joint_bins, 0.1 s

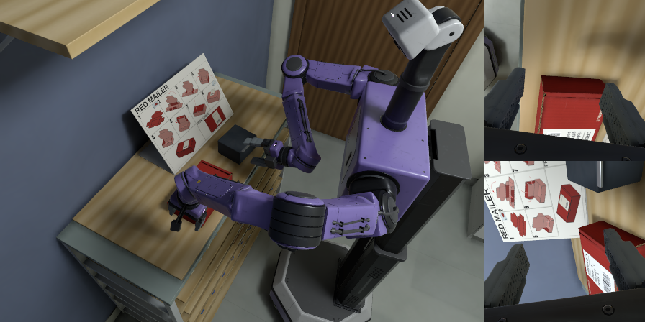R joints 86 15 65 127 -52 155 146, 437 -35 1025, 92 -18 -34, -33 7 -94, 80. L joints 141 38 21 103 -45 -53 -54, 548 290 1033, 21 -3 -98, 96 -19 21, 80. Torso joints 824. Base. Camera 253 736 1927, 17 -61 -77, -96 -30 2

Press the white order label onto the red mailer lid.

done
